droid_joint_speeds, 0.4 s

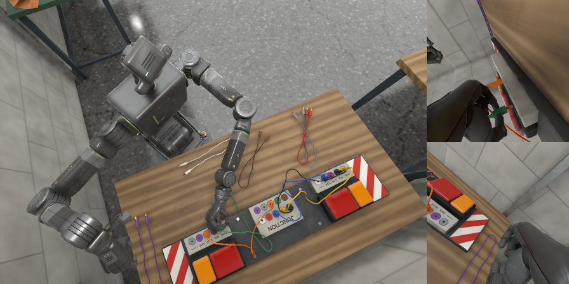R joints 131 87 -87 112 -102 96 -138, 422 -469 1042, 0 0 -100, 92 -38 0, 15, tips 17 26 107, 17 68 108, 6 43 74, -10 40 66, -22 39 59. L joints 92 2 -95 72 34 -10 -26, 626 -234 905, 87 -39 -29, 41 91 -1, 2, tips 18 -34 106, 19 -56 108, 7 -45 62, -10 -44 56, -22 -42 51. Torso joints 185. Base. Camera 557 -159 1781, -23 21 -95, 76 65 -4

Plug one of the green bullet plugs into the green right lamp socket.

[0.00, 0.00, 0.00, 0.00, 0.00, 0.00, 0.00, 0.85, 0.000, 0.000, 0.000, 0.000, 0.000, 0.000, 0.000, 0.000, 0.000, 0.000, 0.000, 0.000, 0.000, 0.000, 0.000, -0.05, -0.01, 0.01, -0.03, -0.04, 0.02, -0.01, 1.00, 0.000, 0.000, 0.000, 0.000, 0.000, 0.000, 0.000, 0.000, 0.000, 0.000, 0.000, 0.000, 0.000, 0.000, 0.000, 0.000, 0.000, 0.000, 0.000]
